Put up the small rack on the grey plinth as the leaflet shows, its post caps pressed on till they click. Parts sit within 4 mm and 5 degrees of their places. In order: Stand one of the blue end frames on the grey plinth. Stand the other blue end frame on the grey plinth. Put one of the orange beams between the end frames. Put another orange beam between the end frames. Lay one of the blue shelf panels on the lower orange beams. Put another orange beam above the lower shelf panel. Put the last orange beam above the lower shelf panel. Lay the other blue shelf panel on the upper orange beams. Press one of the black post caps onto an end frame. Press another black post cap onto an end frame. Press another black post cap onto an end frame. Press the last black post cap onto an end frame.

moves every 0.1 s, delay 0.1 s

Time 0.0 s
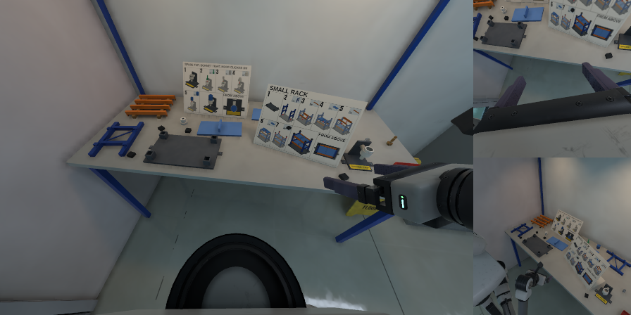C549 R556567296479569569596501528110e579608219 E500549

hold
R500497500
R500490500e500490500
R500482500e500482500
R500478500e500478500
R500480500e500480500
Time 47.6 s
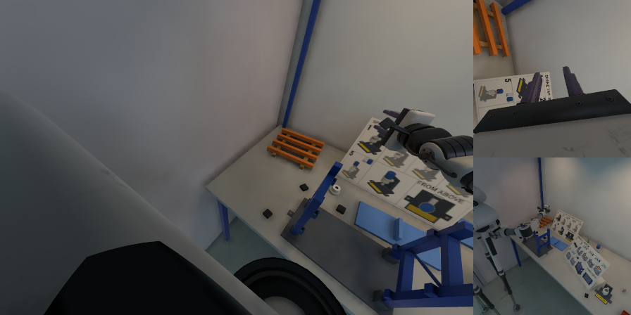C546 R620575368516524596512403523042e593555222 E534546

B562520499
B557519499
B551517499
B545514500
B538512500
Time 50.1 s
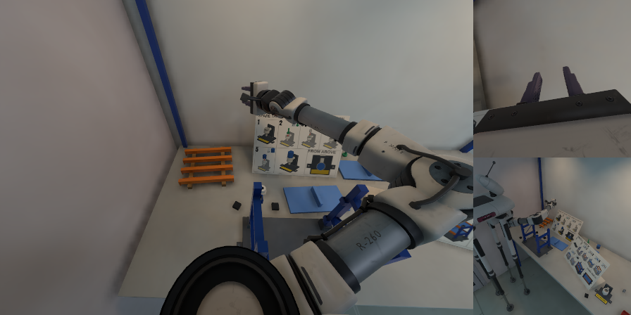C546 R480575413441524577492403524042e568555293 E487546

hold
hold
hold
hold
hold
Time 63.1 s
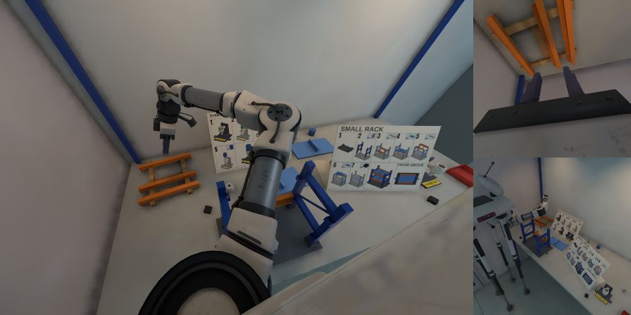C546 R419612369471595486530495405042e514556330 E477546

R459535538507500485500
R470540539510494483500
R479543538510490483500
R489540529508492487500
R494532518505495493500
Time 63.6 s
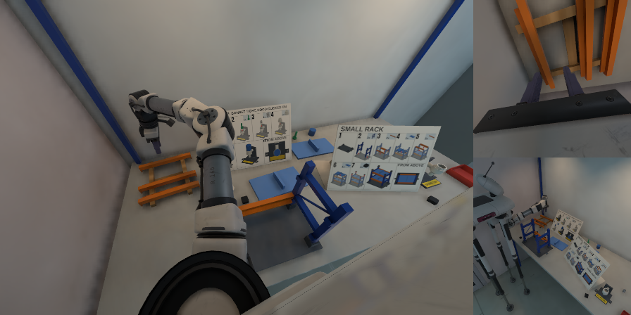C546 R404632386497600497538499407042e479565334 E477546

R500519509503498497500
R501507504
hold
hold
hold
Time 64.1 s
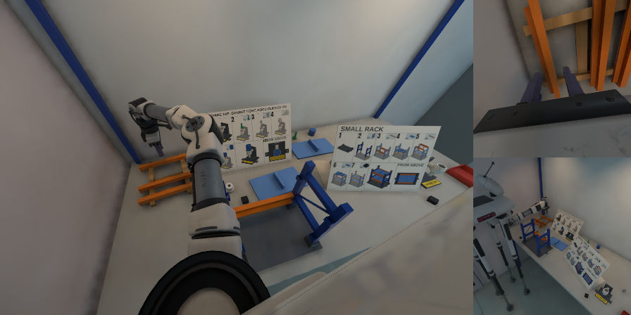C546 R404637389500600500539500408042e476567334 E477546

hold
Re496490498
Re493483496
R500500500e491481495
Re492484495
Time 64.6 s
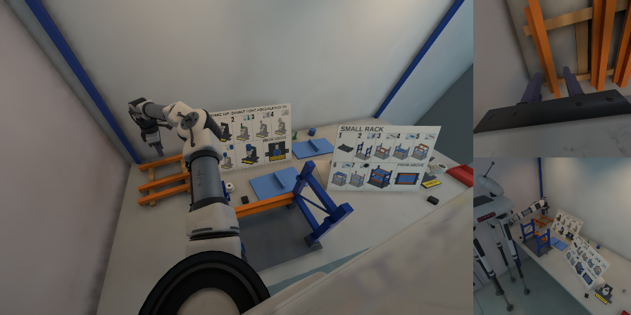C546 R404637389500600500539500408042e473562332 E477546

R500500500499500500500e490485494
Re492489495
hold
hold
R500503500
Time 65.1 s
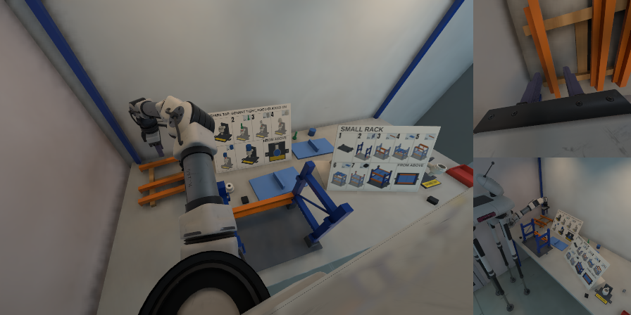C546 R404637389500600500539500408042e470558331 E477546

R499515502e501513502
R497528504501501500500e497523505
R497533504
R497530503501500500500
R499527501
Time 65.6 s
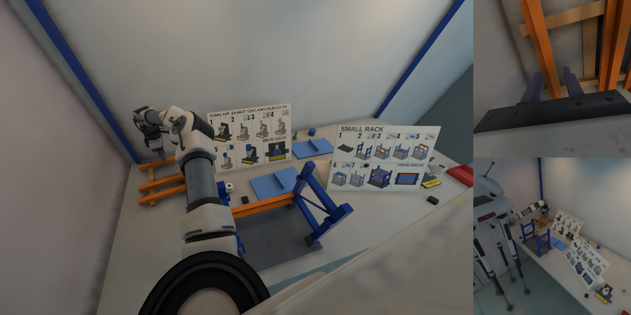C546 R403649390500600500539500408042e469567332 E477546

R500524500
R500514500
R500505500
hold
R500500500500500500460
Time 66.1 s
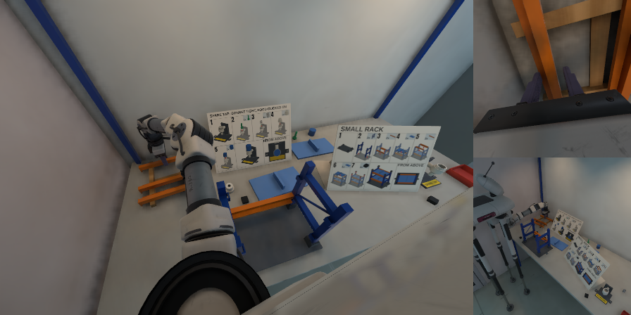C546 R402655390500600501539501408042e468571332 E477546

R500500500500500500460
R500500500500500500460
hold
R500500500500500500465
hold
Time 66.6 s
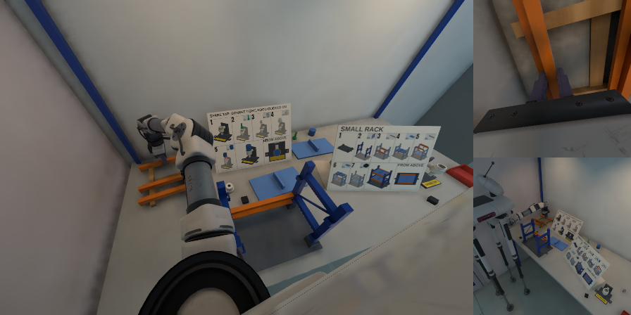C546 R402655390500600501539501408018e468571332 E477546

hold
hold
hold
hold
hold
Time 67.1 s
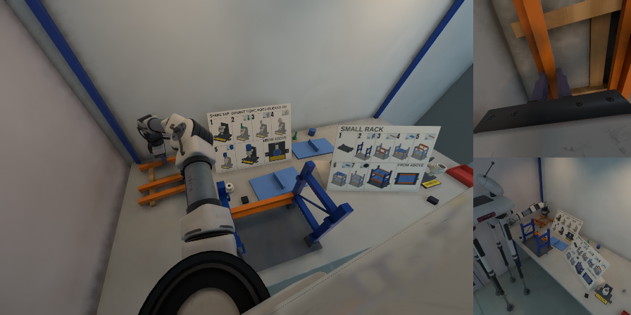C546 R402655390500600501539501408017e468571332 E477546

hold
hold
R500485500
R501469500
R506457496
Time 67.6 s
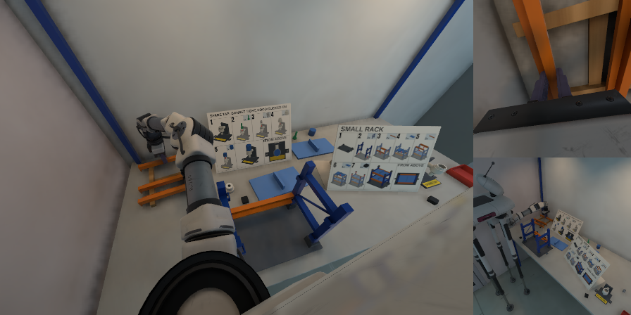C546 R403652390500600501539501408017e468569332 E477546

R513456489500501500500e526469499
R526458479e543465499
R536461470499502500500e558469498
R542463464e568479496
R542464463499502500500e568492495
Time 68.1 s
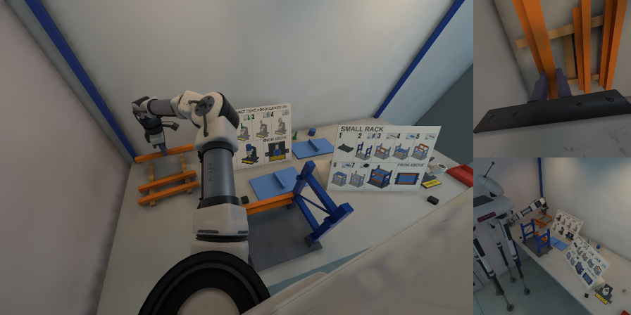C546 R417629379500600501537501407017e493551331 E477546

R542464464e564498492
R542463465499502500500e559497487
R543463464499502500500e556499484
R543463464499502500500e551497481
R542464464499502500500e548500480
